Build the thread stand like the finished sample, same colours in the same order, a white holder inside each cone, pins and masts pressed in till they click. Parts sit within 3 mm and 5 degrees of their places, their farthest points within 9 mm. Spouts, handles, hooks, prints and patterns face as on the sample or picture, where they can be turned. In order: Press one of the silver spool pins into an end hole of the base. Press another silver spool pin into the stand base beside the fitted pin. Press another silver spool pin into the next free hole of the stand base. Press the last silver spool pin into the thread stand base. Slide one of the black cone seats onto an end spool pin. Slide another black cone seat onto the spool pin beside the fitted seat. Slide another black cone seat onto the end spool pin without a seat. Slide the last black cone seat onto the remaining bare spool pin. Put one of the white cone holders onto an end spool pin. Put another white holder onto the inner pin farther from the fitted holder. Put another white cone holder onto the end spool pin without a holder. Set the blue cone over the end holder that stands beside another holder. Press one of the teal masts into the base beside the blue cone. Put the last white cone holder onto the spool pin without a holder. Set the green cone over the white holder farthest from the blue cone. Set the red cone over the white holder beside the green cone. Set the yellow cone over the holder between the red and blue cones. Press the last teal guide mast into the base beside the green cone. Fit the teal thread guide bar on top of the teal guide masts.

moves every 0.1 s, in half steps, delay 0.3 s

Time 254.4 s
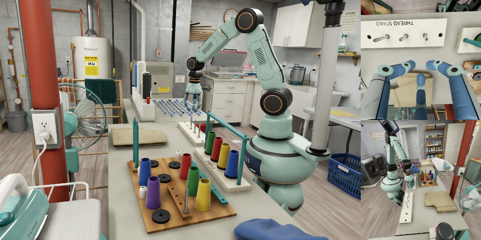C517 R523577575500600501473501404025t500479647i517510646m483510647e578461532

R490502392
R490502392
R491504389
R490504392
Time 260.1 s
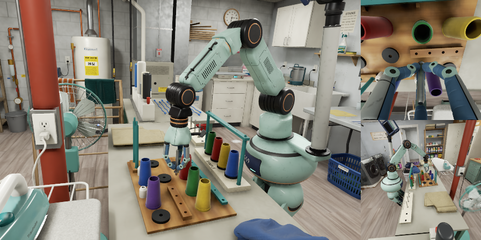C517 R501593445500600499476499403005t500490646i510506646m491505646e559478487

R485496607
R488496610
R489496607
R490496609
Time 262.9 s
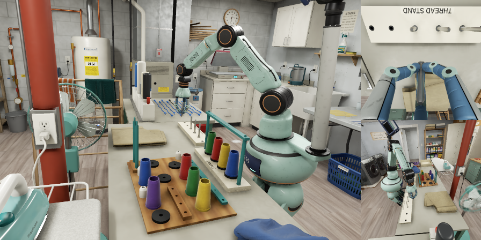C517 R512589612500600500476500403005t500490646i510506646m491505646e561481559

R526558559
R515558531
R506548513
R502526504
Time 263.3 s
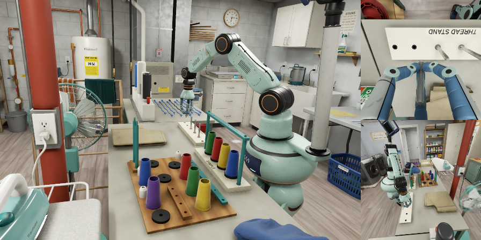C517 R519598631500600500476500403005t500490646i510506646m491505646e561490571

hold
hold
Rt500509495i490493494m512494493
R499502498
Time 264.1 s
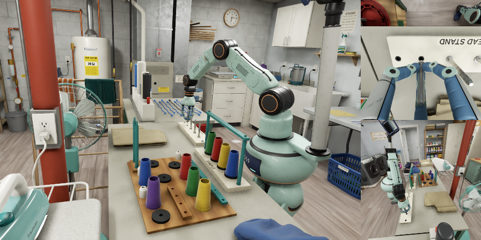C517 R521607634500600500476500403005t500490646i510505646m491505646e560494574

R500512500
R500512500
hold
hold
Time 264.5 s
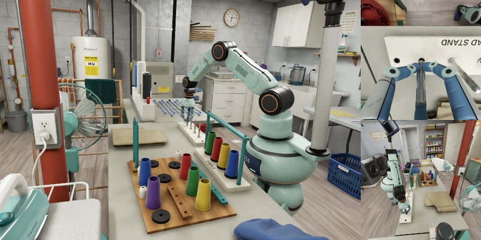C517 R521611634500600500476500403005t500490646i510505646m491505646e559496575

hold
R500508500
R502514499
R501516497
R499518498
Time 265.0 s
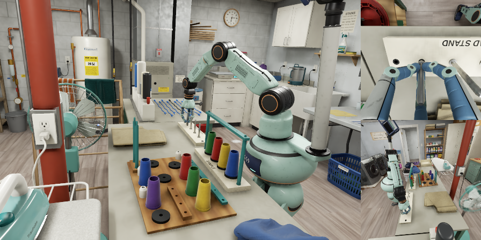C517 R520612634500600501476500403005t500490646i510505646m491505646e559497575

R500522500
R500524500
R502526499
R502524499i488494494m510494494
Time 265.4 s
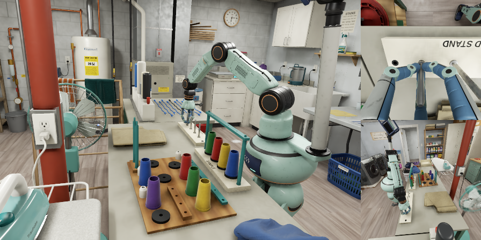C517 R520613634499600501476501403004t500490646i510505645m492505646e559498576

R500528500
R500528500
R500522500m511493494
hold
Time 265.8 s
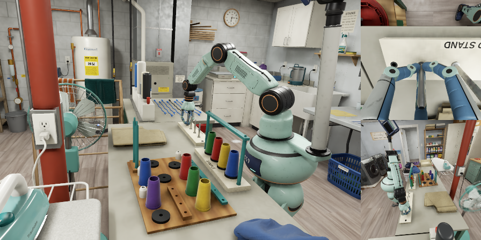C517 R521616634500600501476501403004t500491645i511505646m492505645e558499576

hold
R500516500
R500508500
R499502498
R501498497t500506497i490495495m509495495
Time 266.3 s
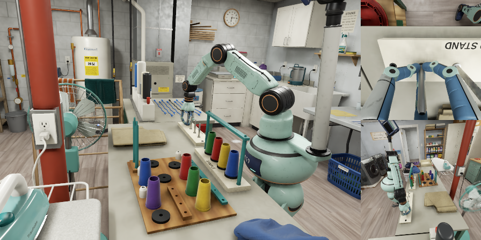C517 R521616634500600501476501403004t500491645i511505645m492505645e558499576

R502498499500504500500t500502499i497498498m503498498
R500498500500506500500t500499500i501501500m499501500
Rt500498500i502502500m498501500
Rt500499499
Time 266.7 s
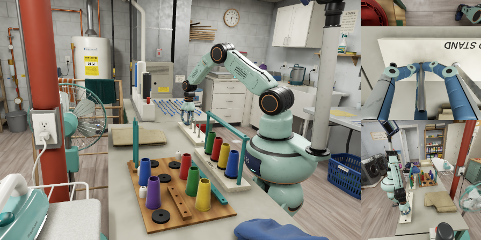C517 R521615634500600500474500403006t500489646i511505646m491505646e558499576

hold
Ri499499500
R500496500t500497500i502501500m497502500
R500474500
R500448500t500497501m497502500
R502420499t500497500i502501500m497502500
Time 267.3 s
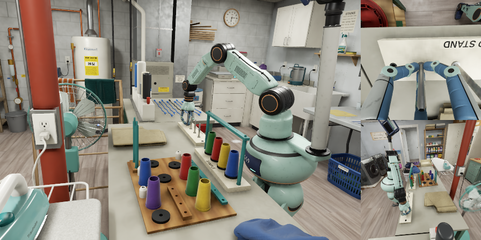C517 R521615634500600500473500404010t500487645i513507646m489506646e558498576

R501402497t500497501m498502501
R499398489i501501501m498501501
R497410475497498499500t500493501i506504501m493504501
R493430452497494499500t500482500i516510500m484509500
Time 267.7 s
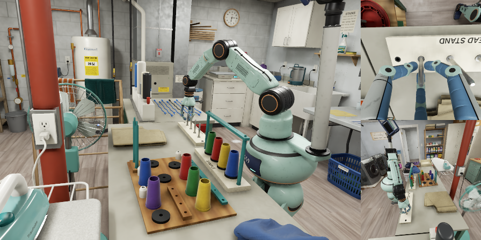C517 R521602634500600501473501404017t500483646i515508646m486508646e562490571

R490450432500492500500t500477500i520512500m480512500
R486472409500490500500
R486490396499488498500
R485506390499488498500
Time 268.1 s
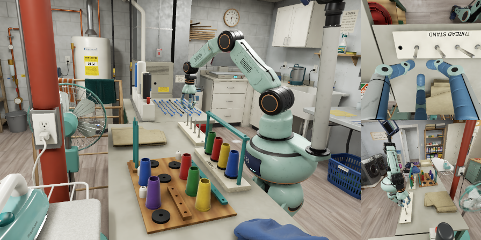C517 R519583624499600500477500403050t500466647i528516647m472516647e566479561

R485514390498488501500
R485518394498488501500
R486520391497488499500
R485520394499488498500
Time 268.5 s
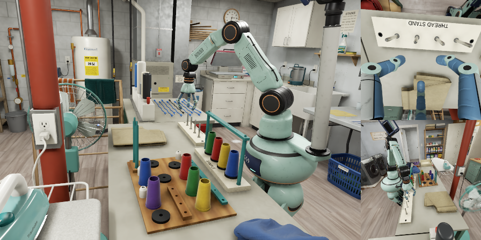C517 R517583603500600501484501401068t500458647i536521647m464521647e567471548

R484520392500488500500
R485520394498488501500
R487520393498488501500
R486522391498488501500
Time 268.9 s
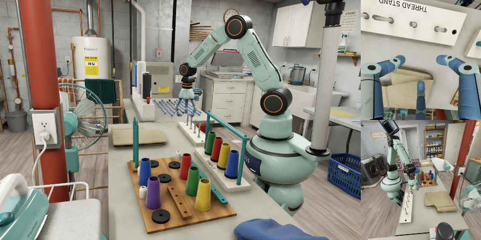C517 R513587579500600501494501400069t500458647i537521647m464521647e567468537

R484520392498488501500
R484520392497488499500
R485522394497488499500
R485524394500486500500
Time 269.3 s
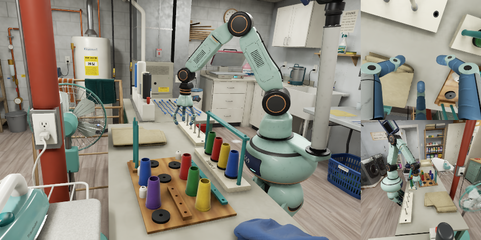C517 R510592552500600501504501400069t500458647i537521647m464521647e566467527

R484524392500486500500
R485524394498488501500
R483524395498488501500
R484528397498488501500
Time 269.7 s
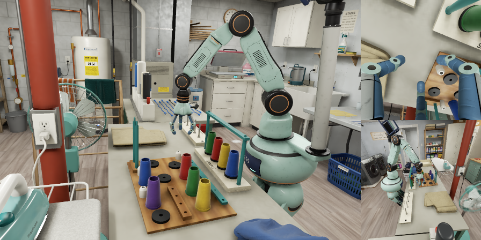C517 R507597531500600501513501401069t500458647i537521647m464521647e563468519

R484532397498490501500
R486536407498490501500
R488538424498490501500
R493540452
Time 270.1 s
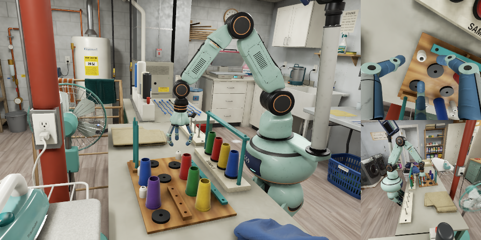C517 R504604505500600501523501403069t500458647i537521647m464521647e558472509

R497540479
R499524494
R500506500
hold
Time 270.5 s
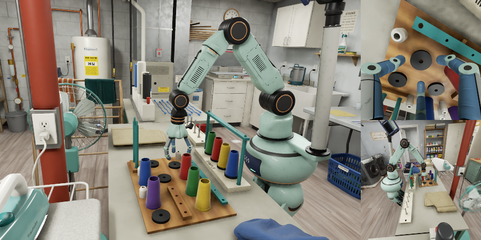C517 R502611493500600501527501404069t500458647i537521647m464521647e552479503

hold
hold
hold
R498510501
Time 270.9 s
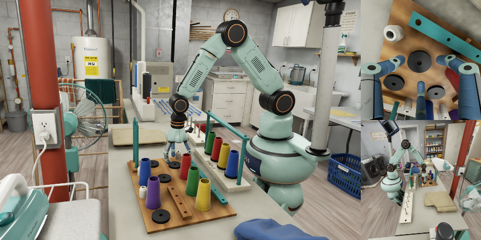C517 R502613493500600500527500404069t500458647i537521647m464521647e552479503

R495520504
R497530504
R498534501500498500500t500505500i496497500m504497500
R499524498500496500500
R499508498500494500500t500505500i496497500m504497500
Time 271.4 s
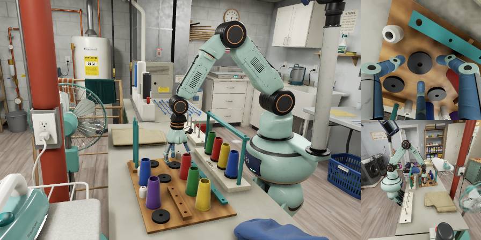C517 R502617494500600500527500404069t500458647i537521647m464521647e549481503

Rt500505500i495498500m504498500
Rt500505500m505498500
Rt500505500i495498500
Rt500505500m505498500
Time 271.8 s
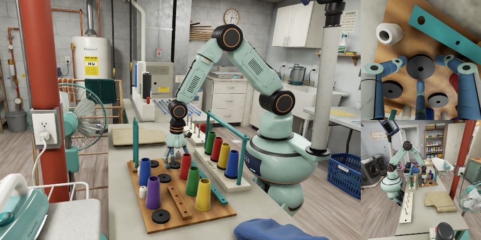C517 R501620493500600500530500405060t500464647i534519647m466519647e548483503

Rt500502500i496498500
Rt500503499i496498499m504498499
Rt500504499i495497499m505497499
hold
R501500502i495497499
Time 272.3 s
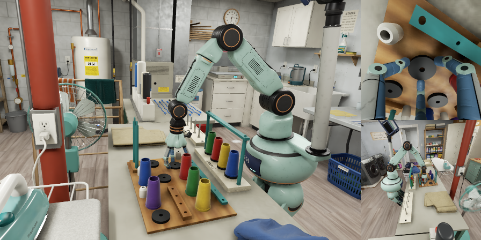C517 R501620493500600500530500405054t500468647i532518647m468518647e548483503

R502482504
R501458511500502500500
R501440530500506500500
R503434554500510500500
R505440575500512500500
R509450589500514500500
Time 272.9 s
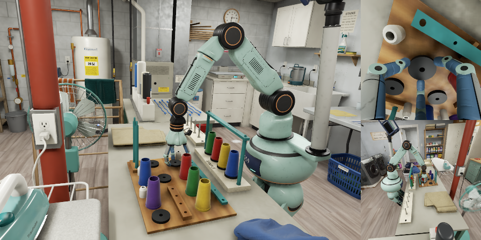C517 R501612496500600500528500404053t500468647i531518647m469518647e552478505

R513456596502516499500
R517464596501516497500
R522468598502516499500
R527472598502516499500
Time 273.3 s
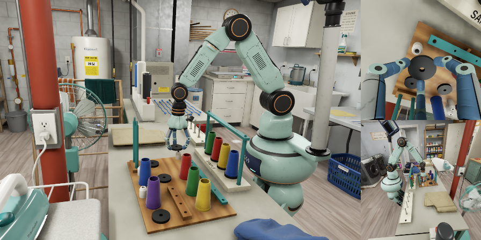C517 R503601512499600499519500402053t500468647i531518647m469518647e560470514

R530476596502518499500
R534478595500518500500
R540480594500516500500
R547482593502516499500
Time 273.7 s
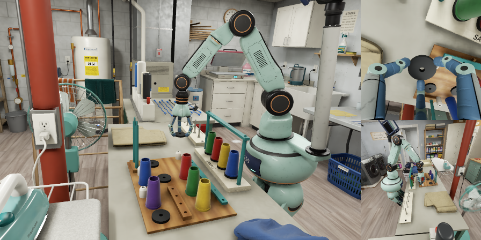C517 R509593537500600500505500400053t500468647i531518647m469518647e566466522

R550482591502518499500
R555484587502518499500
R558488585502516499500
R561490582502516499500
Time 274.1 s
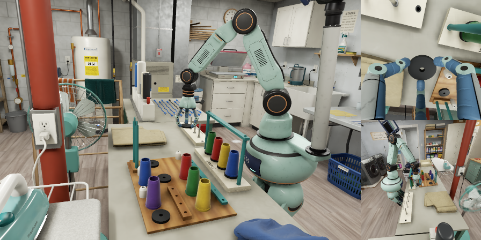C517 R517589556499600499493499400053t500468647i531518647m469518647e572464529

R556498571502516499500
R546508555501512497500
R532520534501508497500
R518526518
